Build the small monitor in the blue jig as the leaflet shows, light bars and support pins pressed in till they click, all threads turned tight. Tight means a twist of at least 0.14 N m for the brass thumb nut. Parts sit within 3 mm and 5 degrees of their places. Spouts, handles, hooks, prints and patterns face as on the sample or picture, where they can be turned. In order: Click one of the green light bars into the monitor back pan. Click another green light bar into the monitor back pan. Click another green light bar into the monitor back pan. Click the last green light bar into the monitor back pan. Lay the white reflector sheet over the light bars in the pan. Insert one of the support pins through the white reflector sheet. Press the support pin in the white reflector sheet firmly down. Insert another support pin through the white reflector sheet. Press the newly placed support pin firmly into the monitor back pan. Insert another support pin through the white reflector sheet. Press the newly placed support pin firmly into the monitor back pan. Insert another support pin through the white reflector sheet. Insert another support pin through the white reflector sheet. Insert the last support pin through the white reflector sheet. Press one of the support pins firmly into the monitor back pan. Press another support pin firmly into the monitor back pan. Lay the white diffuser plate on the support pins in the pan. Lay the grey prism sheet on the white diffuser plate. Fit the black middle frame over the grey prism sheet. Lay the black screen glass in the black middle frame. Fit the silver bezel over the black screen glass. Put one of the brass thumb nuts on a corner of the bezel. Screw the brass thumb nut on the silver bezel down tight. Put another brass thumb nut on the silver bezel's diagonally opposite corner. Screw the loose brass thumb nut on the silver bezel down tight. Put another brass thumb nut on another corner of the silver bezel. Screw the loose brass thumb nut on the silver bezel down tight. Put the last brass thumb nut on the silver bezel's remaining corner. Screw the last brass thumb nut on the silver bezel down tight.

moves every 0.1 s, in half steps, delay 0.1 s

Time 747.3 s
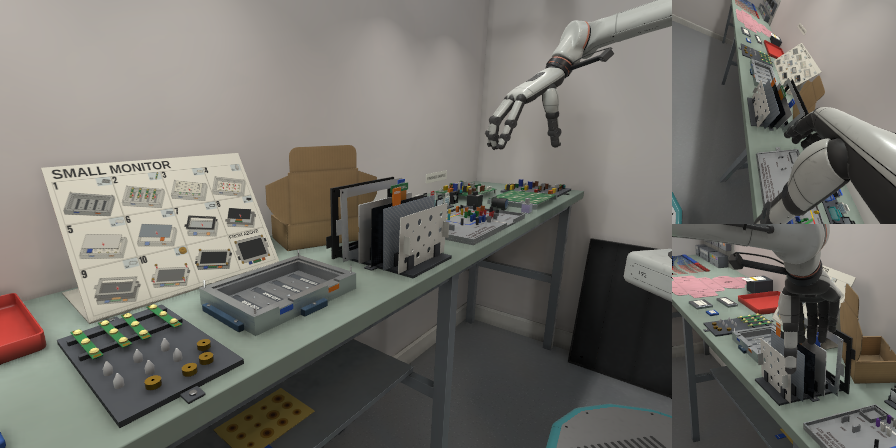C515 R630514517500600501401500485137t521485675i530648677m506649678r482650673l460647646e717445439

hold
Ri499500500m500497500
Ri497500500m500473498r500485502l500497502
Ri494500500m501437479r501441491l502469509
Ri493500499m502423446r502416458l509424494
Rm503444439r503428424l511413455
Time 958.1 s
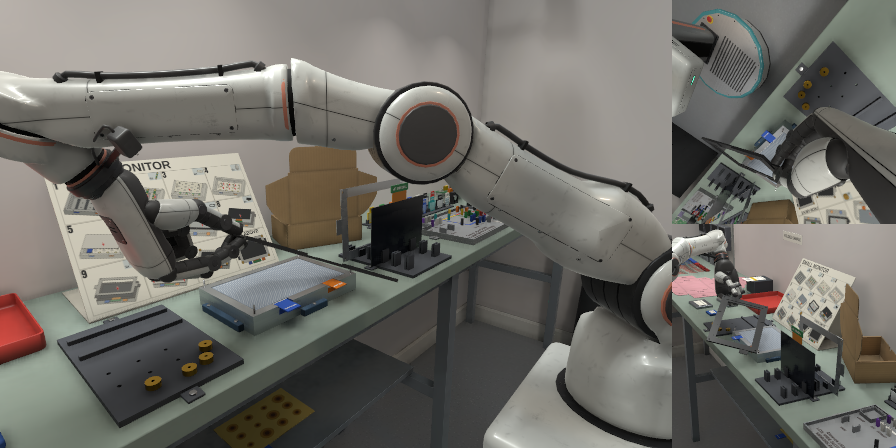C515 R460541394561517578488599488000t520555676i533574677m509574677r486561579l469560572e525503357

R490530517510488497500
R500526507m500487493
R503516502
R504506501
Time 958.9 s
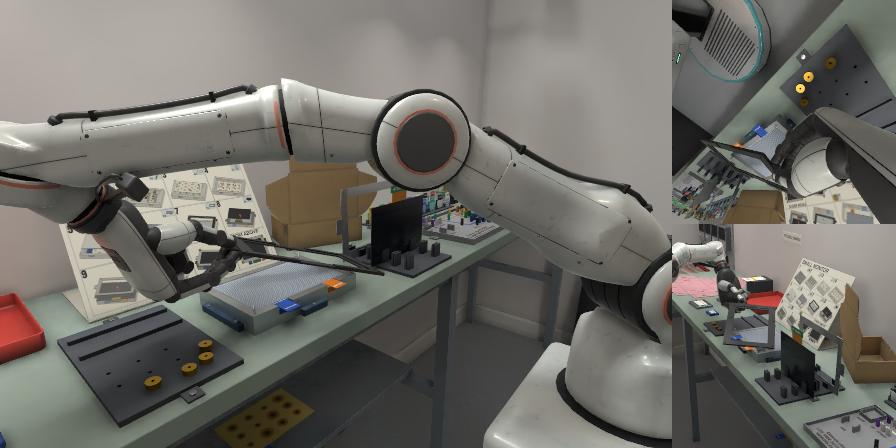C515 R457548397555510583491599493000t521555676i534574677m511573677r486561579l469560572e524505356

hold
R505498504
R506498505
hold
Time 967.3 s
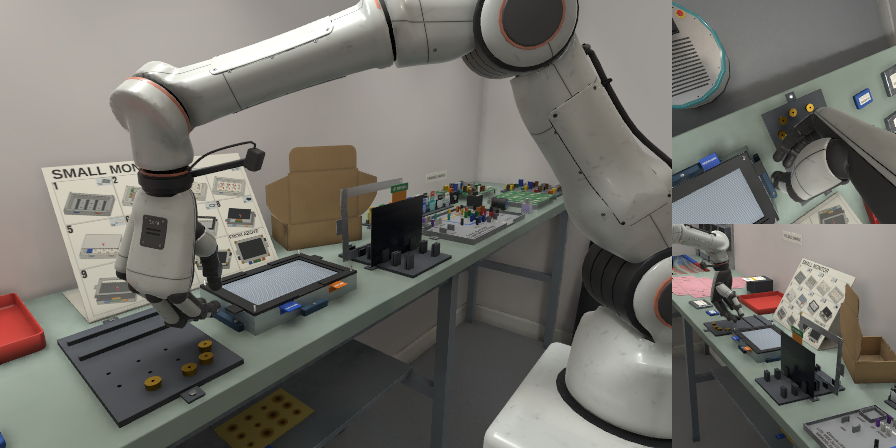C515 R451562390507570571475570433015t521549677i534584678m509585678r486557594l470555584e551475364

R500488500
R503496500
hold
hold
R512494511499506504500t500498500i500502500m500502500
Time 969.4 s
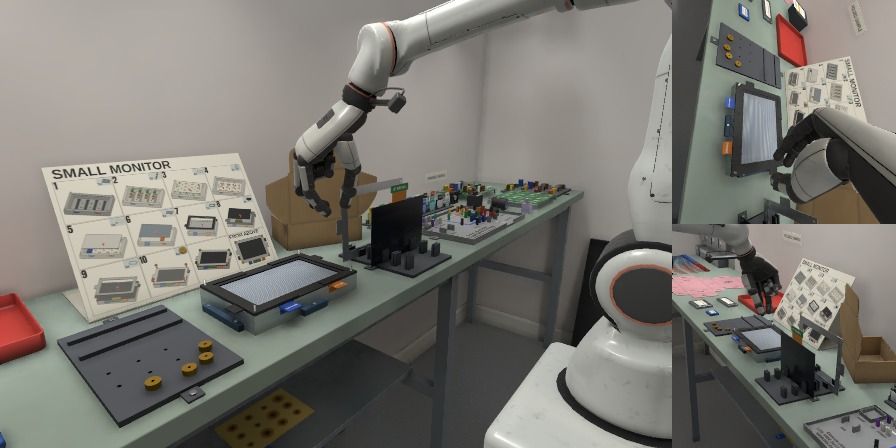C515 R503537442514593533402517494019t521547677i534586678m509587678r486557594l470555584e603460360

R573470576492540521500
R575474577492542521500
R578476577492542521500
R578482580492542521500
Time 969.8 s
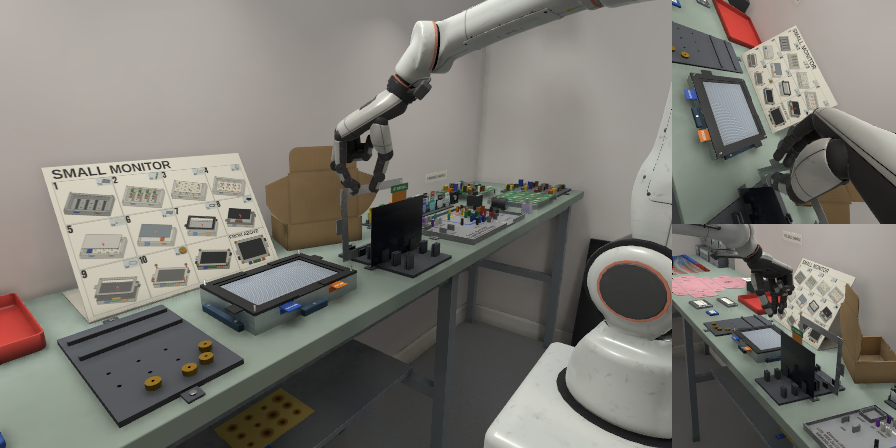C515 R519530458505597522403499525019t521547677i534586678m509587678r486557594l470555584e605460355

R575486580492542521500
R572494578491542518500
R567498574491540518500
R547500554495528514500
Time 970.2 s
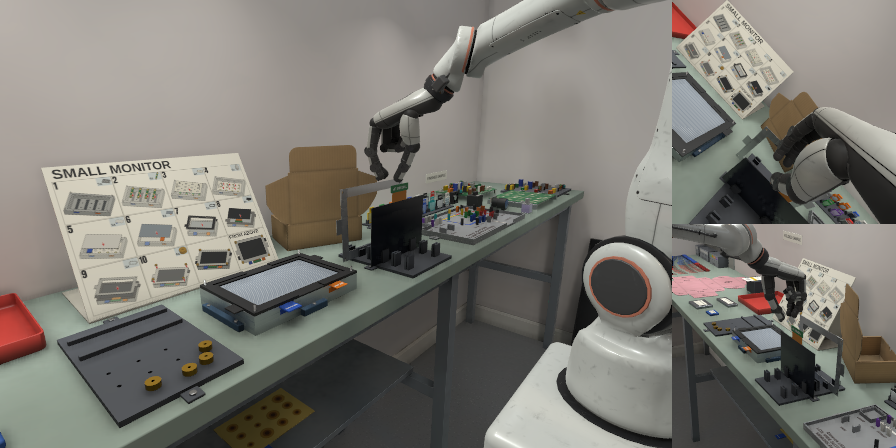C515 R535527475494599514418487555019t521547677i534586678m509587678r486557594l470555584e603460355

R530502534500518507500
R512502514500508503500
R503500502
R500498500501500498500
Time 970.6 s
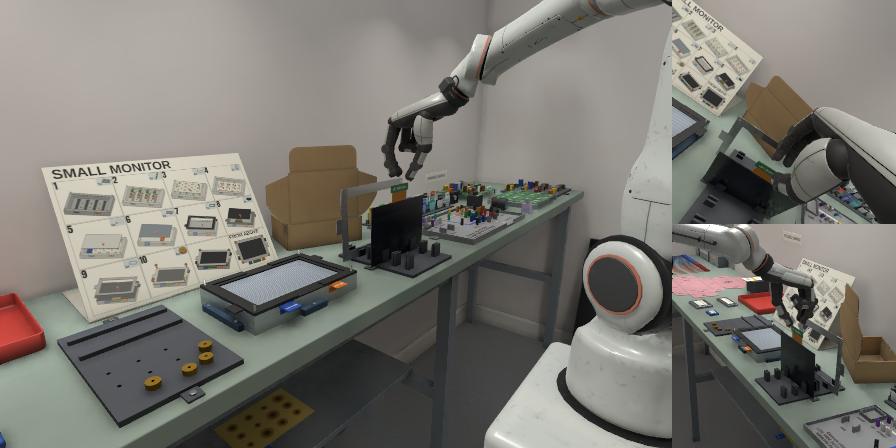C515 R542528484488598512428482567019t521547677i534586678m509587678r486557594l470555584e601460357

hold
hold
hold
hold
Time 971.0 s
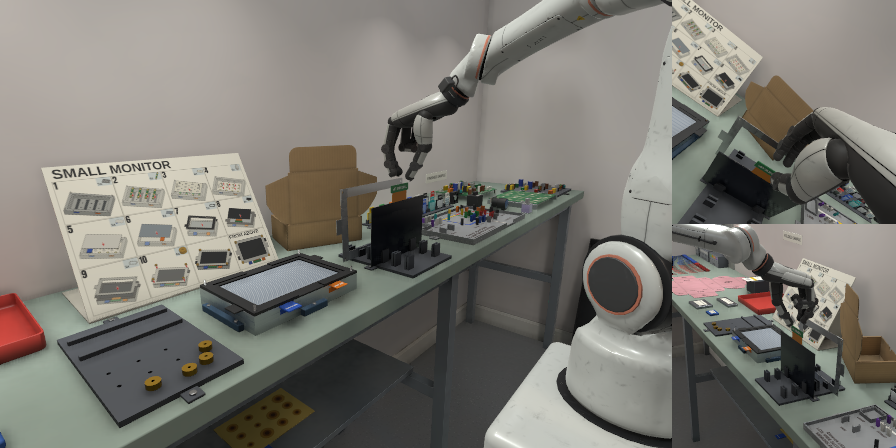C515 R542528484488598513428483567019t521547677i534586678m509587678r486557594l470555584e602460357

R498500499
R497500498
hold
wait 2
R499520502
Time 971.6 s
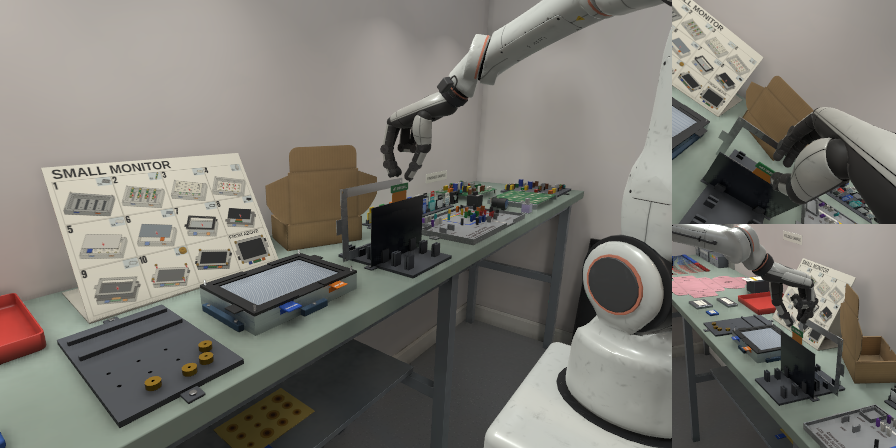C515 R542528484488598513428483567019t521547677i534586678m509587678r486557594l470555584e602460357

R496540505
R495540504
R496526502t500503500i500498500m500497500
R499514502t500505500i500495500m500495500
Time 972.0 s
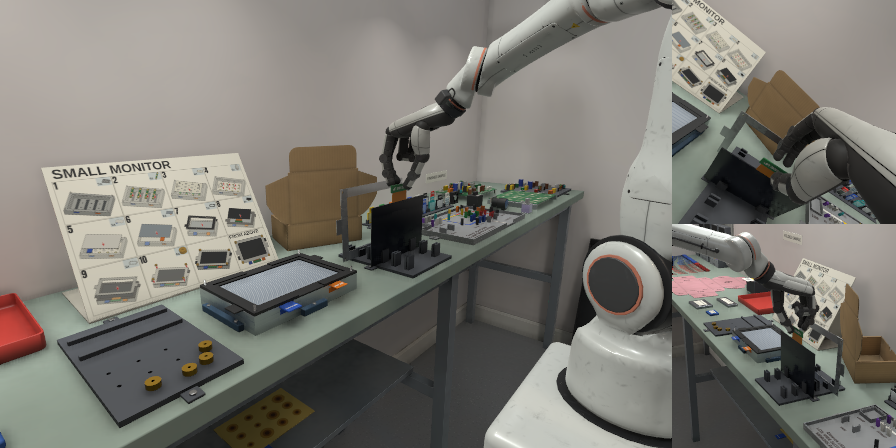C515 R541534484488598512428483567019t521547677i534586678m509587678r486557594l470555584e601460359

R500508500t500505500m500495500
Rt500505500i500495500m500495500
Rt500504500i500495500m500495500
Rt500504500i500495500m500495500
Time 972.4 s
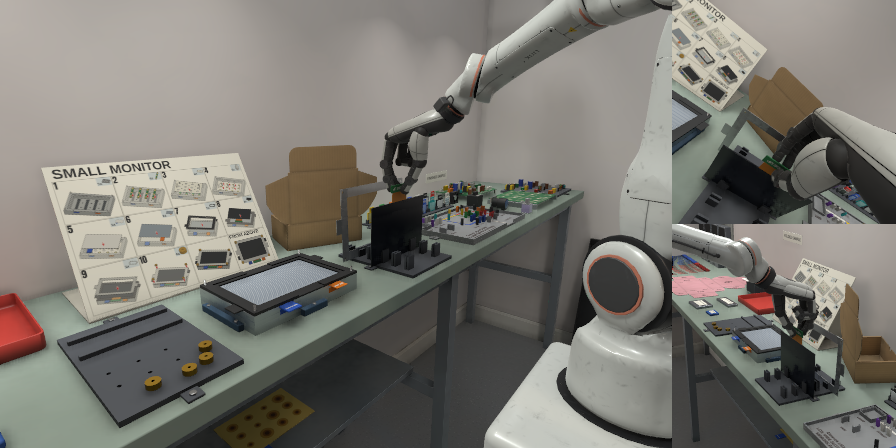C515 R541536485488598513428483567008t521552677i534581678m509581678r486557594l470555584e601460360

Rt500504500i500495500m500494500
Rt500504500i500495500
Rt501505498i499498499m500498498
R501498498t502516494i498493497m499494496r500501497l500501497
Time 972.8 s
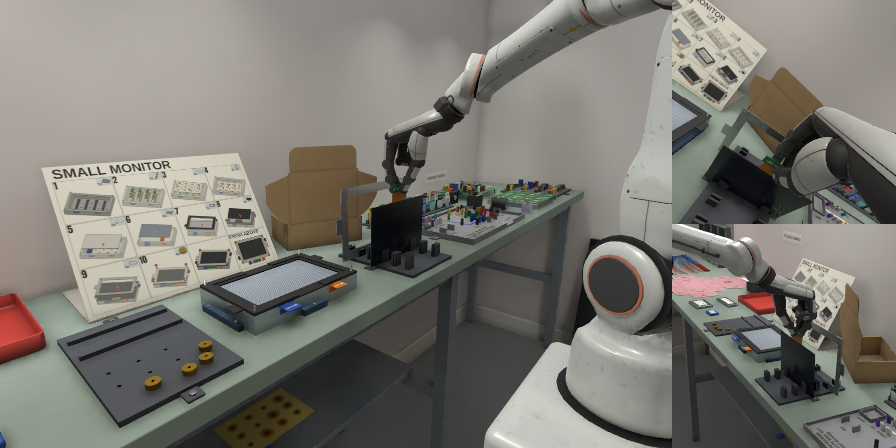C515 R541536485488598513428483567000t521555677i534576679m509576679r486557594l470555584e601460360

R501492498t503526489i497489495m499489493r500500496l501500496
R500480500t503528488i497487494m499487493r500500496l501501496
R500464500i497486494m499486493r500500496l501501496
R501450498r500500496
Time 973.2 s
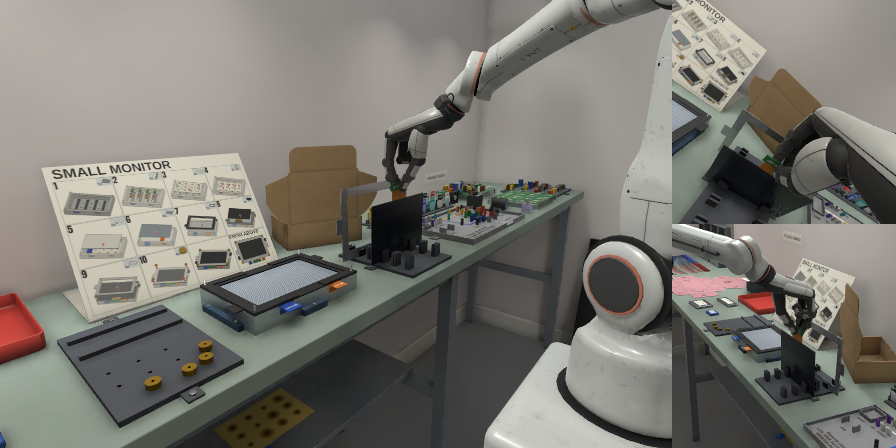C515 R541535484488598513428483567000t521558676i534575678m510576677r486557590l470556581e601460359

R499440487504494495500r500500496l500501497
R497440473506486489500r500501496l500501497
R491442451511474481500
R487446433513466475500i496487495r500501496l500501497
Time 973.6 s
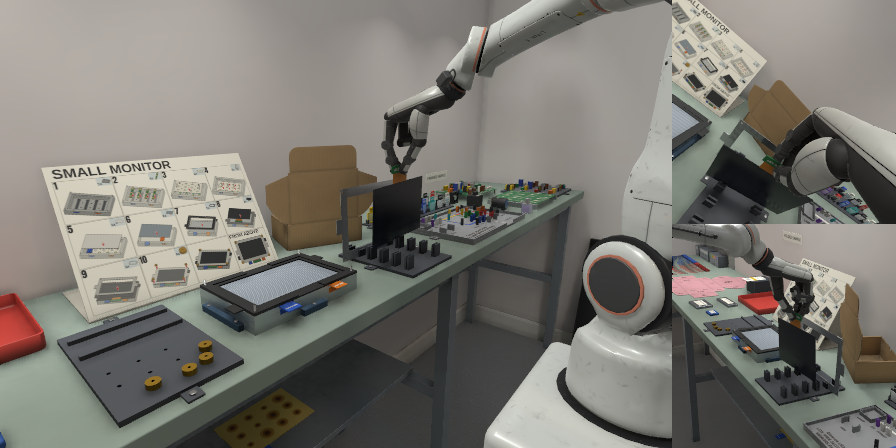C515 R541523482491599515424484563000t522558676i534575678m510575677r486557586l470557577e602460356

R481450421516460472500
R476456418517458470500r499501497l500501497
R469464417518458469500
R465470420517458470500r499502498
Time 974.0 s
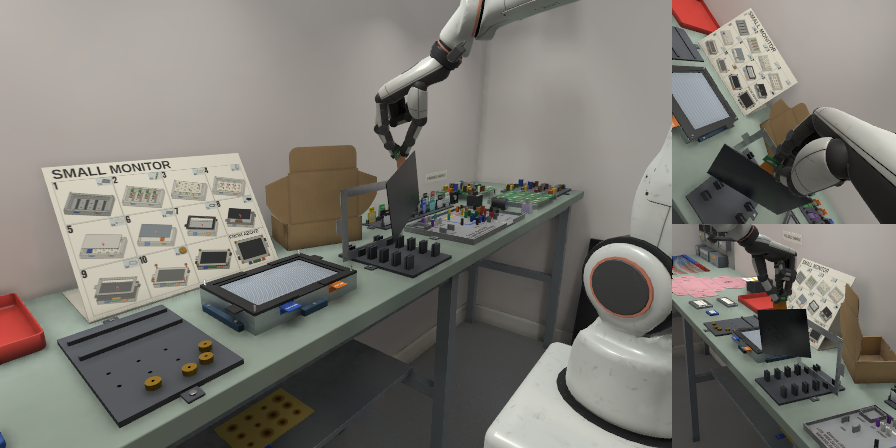C515 R537512466506596527408495538000t522558676i533575678m510575677r486558582l469559573e607461347

R462476423516456472500
R460482423517456473500
R457488426517456473500r500502499
R456494428519456474500
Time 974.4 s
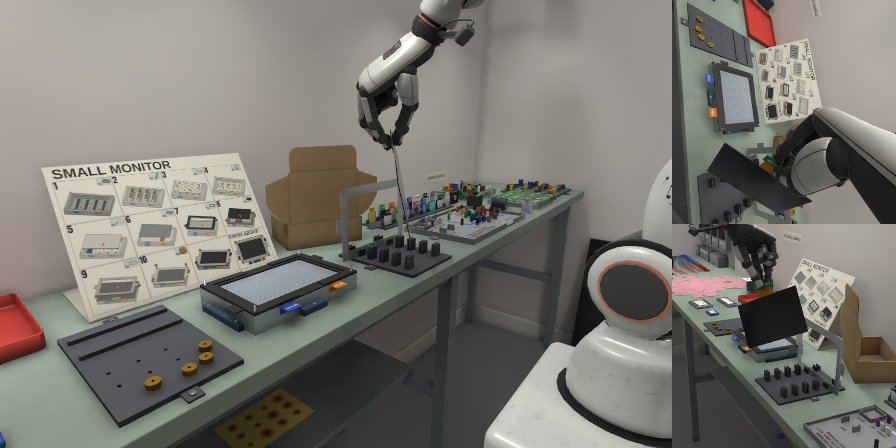C515 R530507450515588545401513508000t522558676i533575678m510575677r485559580l469559572e614463344

R455500432519456474500
R456506435518454476500
R455512442519454477500
R458516446521456478500
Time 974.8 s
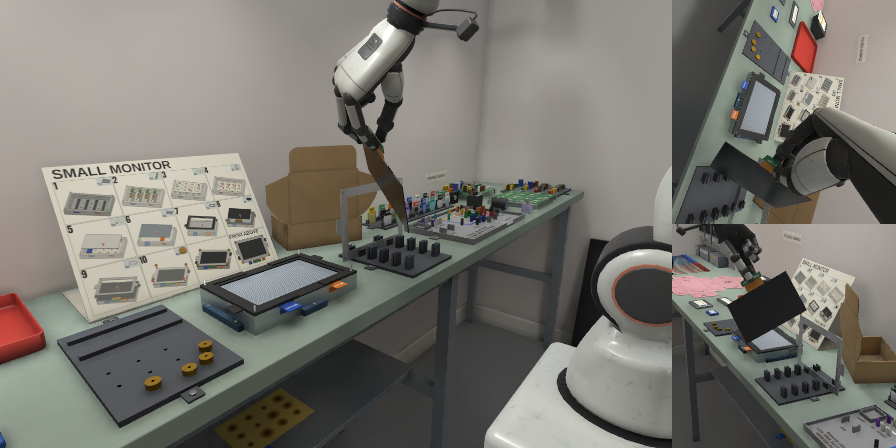C515 R520506436514577563408534479000t522558676i533575678m510575677r486561580l469559572e620463347

R462520450521456478500
R463524453521454478500
R464526458521454478500
R469528465521456478500
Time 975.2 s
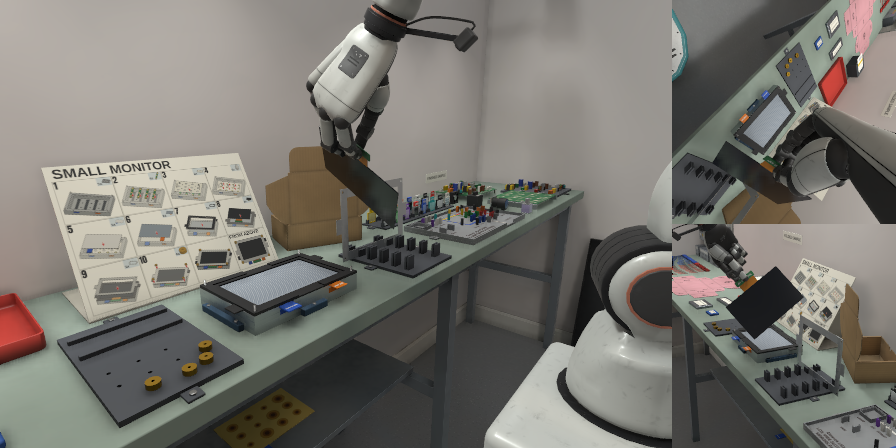C515 R510509426502563578427555458000t522558676i533575678m510575677r486561580l469559572e622463352

R472532467523456479500
R476536472521456481500
R478538476521454481500
R480538480523454482500
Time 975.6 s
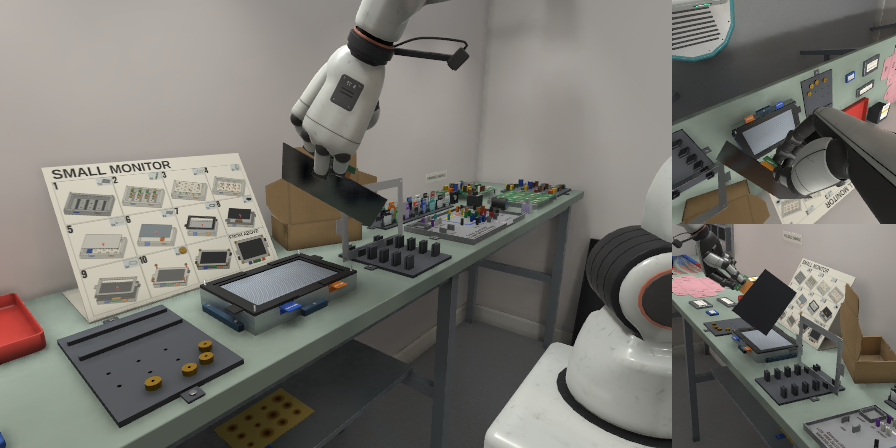C515 R502516419484549586454573449000t522557676i533575678m510575677r486561580l469559572e623463356

R483540485525456483500
R487542488525456483500
R489544492525454483500
R491544496525454483500
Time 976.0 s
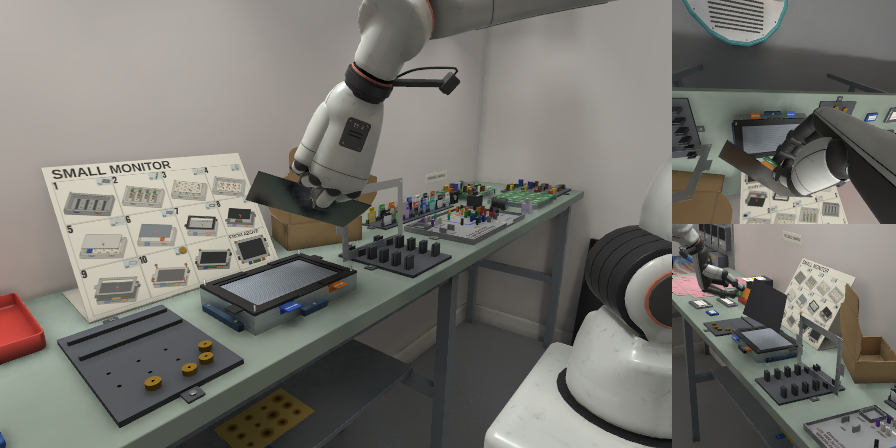C515 R496525415460537584483587454000t522557676i533575678m510575677r486561580l469559572e624463358

R494546498526454485500
R494546501525458486500
R498546503521464488500
R500546503517472490500
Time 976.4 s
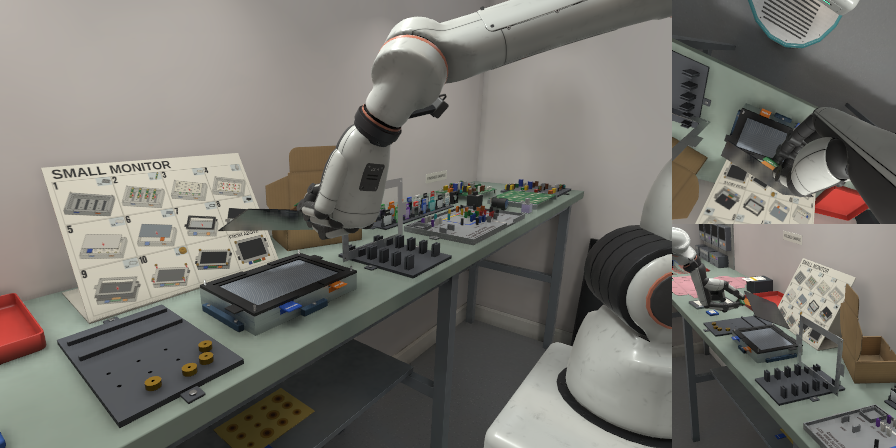C515 R493534414437527573507595471000t522557676i533575678m510575677r486561580l469559572e626464358

R502546501509484494500
R502542501
R502530501500500500500
R502518501
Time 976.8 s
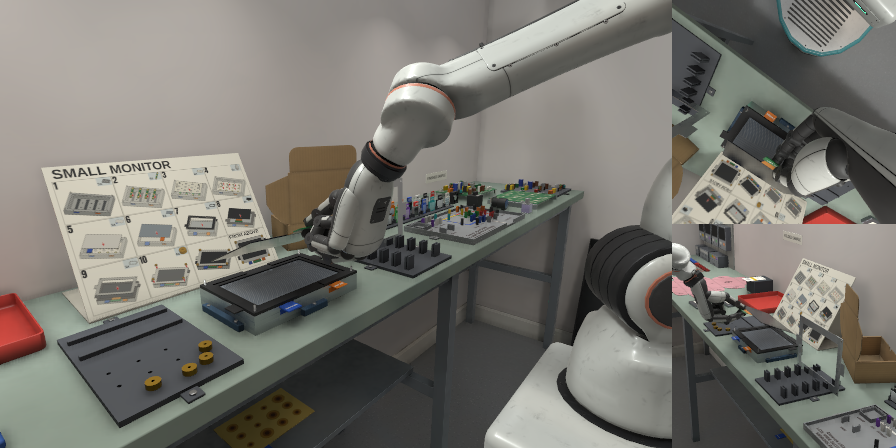C515 R492545414429525566516597480000t522557676i533575678m510575677r486561580l469559572e625463358

R503508500
hold
R502498501
hold
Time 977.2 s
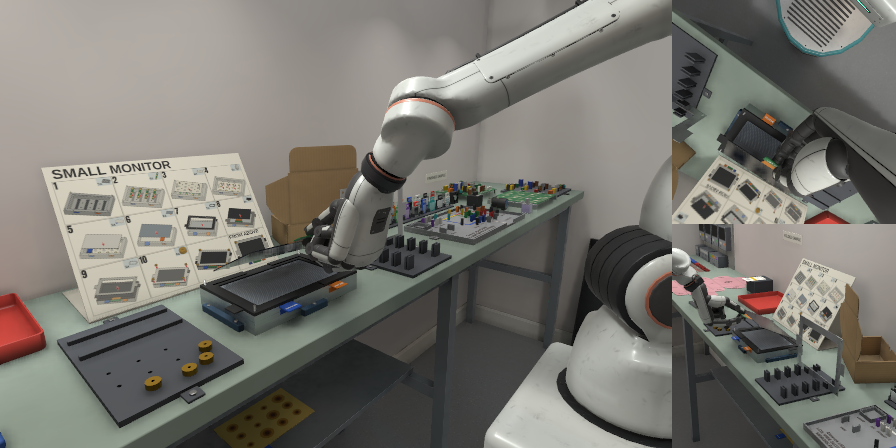C515 R492547414429525566516597480000t522557676i533575678m510575677r486561580l469559572e624463358

hold
hold
hold
R502496504
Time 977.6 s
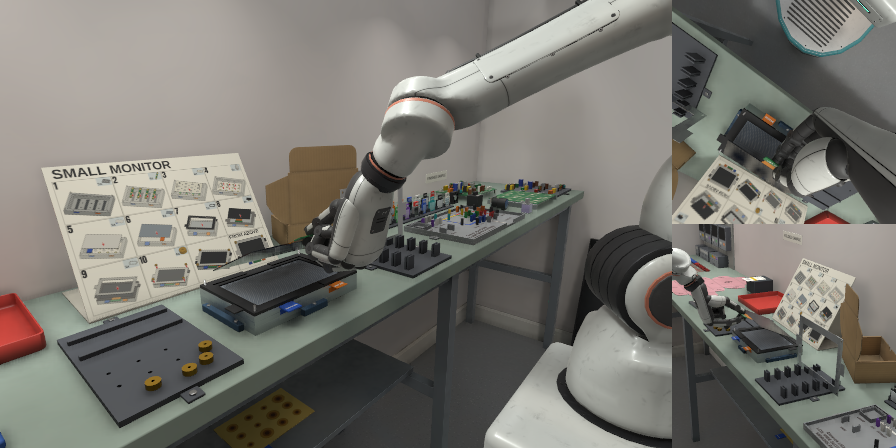C515 R492547414429525566516597480000t522557676i533575678m510575677r486561580l469559572e624463358

hold
R502498501
hold
Rt502528489i498488495
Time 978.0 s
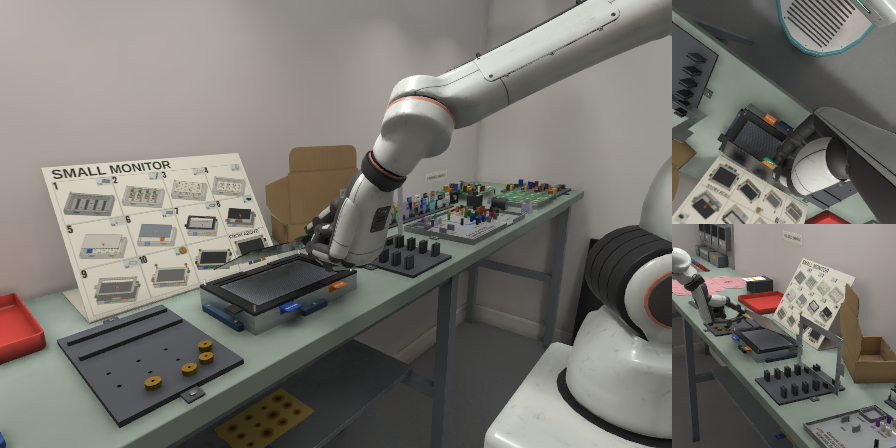C515 R492547414429525566516597480000t522557676i533575678m510575677r486561580l469559572e624463358

R502502501
R500510503500500500500
R499518502498498499500
R499524502
